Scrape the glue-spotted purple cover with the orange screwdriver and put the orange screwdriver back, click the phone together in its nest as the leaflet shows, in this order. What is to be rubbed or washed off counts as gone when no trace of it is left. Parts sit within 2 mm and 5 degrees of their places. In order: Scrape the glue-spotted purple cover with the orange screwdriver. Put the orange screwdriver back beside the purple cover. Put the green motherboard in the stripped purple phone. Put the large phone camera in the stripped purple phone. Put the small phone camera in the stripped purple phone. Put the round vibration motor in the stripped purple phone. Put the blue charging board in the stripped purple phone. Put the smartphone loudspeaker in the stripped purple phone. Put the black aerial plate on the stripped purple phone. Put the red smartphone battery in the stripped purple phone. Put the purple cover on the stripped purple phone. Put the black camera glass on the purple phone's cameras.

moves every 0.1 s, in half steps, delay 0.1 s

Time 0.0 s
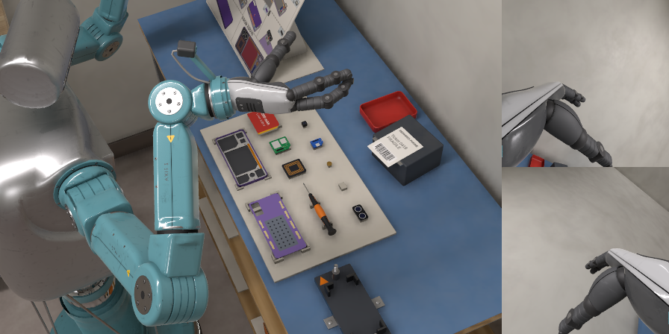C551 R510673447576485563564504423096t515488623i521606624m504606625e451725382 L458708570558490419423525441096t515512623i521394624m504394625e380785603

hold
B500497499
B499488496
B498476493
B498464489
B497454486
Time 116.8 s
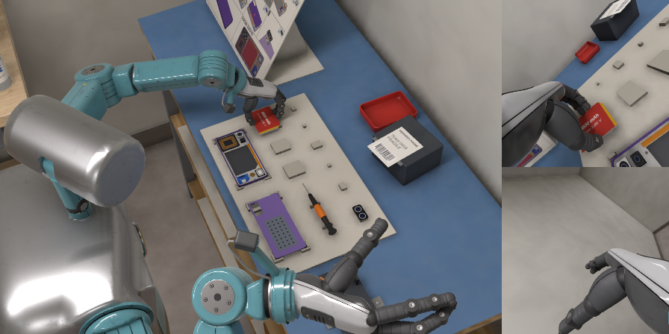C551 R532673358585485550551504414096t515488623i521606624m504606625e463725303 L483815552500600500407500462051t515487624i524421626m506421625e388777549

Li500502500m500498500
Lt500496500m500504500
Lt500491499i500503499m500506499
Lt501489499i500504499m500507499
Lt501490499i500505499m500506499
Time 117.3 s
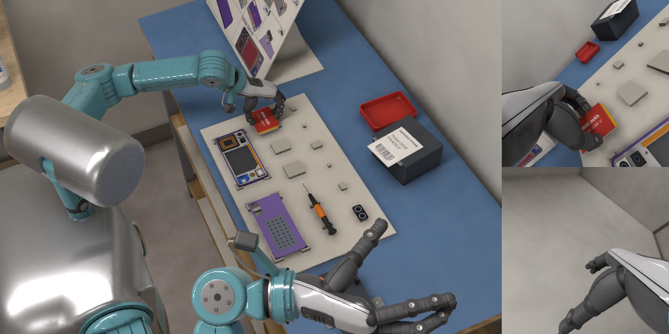C551 R532673358585485550551504414096t515488623i521606624m504606625e463725303 L483814552500600500407500462045t515483624i524425625m507423625e388777549

Lt501491499i500504500m500506499
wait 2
L500500500
L499496498
L494488487500500500500
L487480470
L476478448
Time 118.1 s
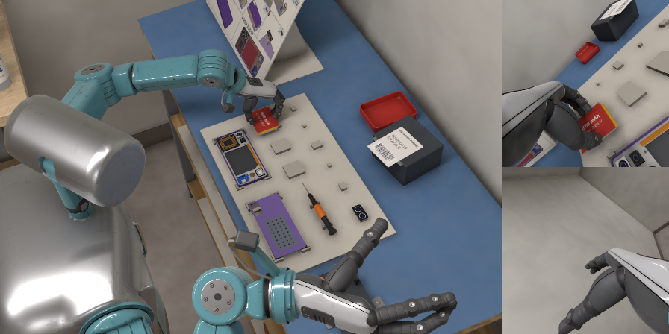C551 R532673358585485550551504414096t515488623i521606624m504606625e463725303 L482813550500600500407500462044t515483624i524426625m507423625e387776549

L467482431
L461492420
L461502415
L465510422
L470514436
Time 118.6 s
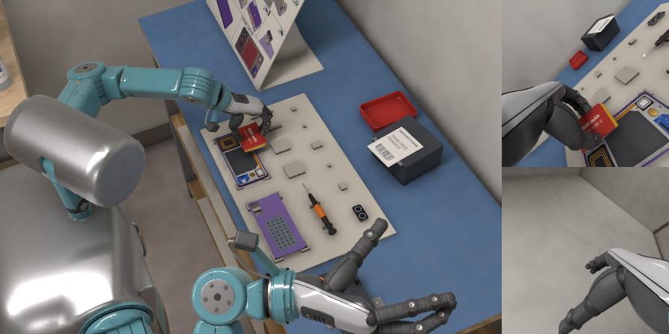C551 R532673358585485550551504414096t515488623i521606624m504606625e463725303 L473811531500600500408501462044t515483624i524426625m507423625e383777549

L479516456
L488514472
L495508486
L499502496498502501500
L500500500
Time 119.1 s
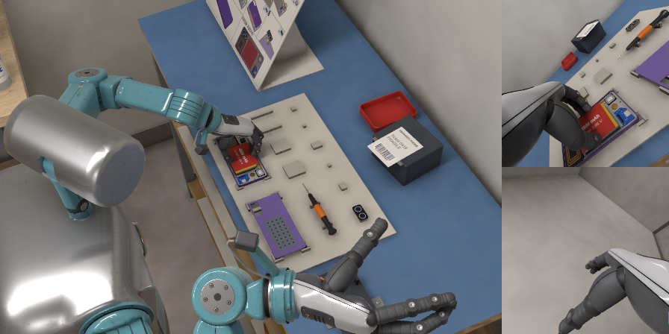C551 R532673358585485550551504414096t515488623i521606624m504606625e463725303 L469814522500600500407500462044t515483624i524426625m507423625e383779548

hold
hold
L498502501499500498500
L497506502
L498508501499500498500
